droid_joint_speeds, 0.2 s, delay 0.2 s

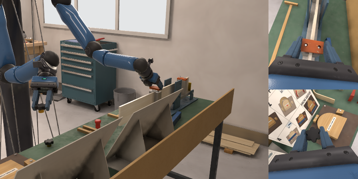R joints -1 8 108 -38 -83 -133, 573 -348 265, 46 -61 -65, -80 -60 0, 37. L joints 0 37 51 -50 -89 -90, 646 386 203, 0 77 -64, 100 0 -1, 61. Torso joints 842. Base. Camera 1411 -989 634, -53 80 -28, 83 56 3

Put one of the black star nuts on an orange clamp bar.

[0.00, 0.00, -0.01, 0.00, 0.00, 0.00, 0.72, 0.00, 0.04, -0.15, 0.00, 0.07, 0.08, 0.46, 0.000, 0.000, 0.000, 0.00]
